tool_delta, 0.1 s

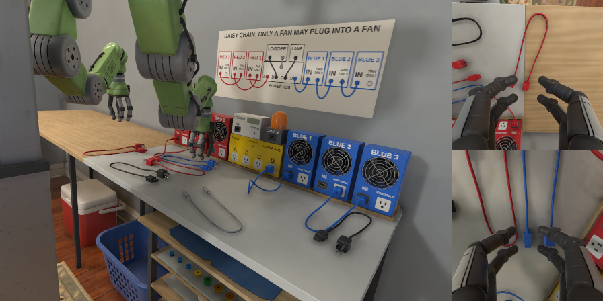R -72 283 985, 2 100 -1, 42 0 91, 33, tips 18 -25 146, 18 25 147, -18 25 147, -18 -25 147. L -439 189 1121, 5 100 7, -76 0 66, 34, tips 18 25 147, 18 -25 147, -18 -25 147, -18 25 147. Base. Camera 344, 2 26 97, 100 -9 0

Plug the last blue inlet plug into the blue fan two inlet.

R500500504499500500499t500500500i500500500m500500501r500500501 L500500500500500500501t500500501i500500500m500500500r500500500 B500500500
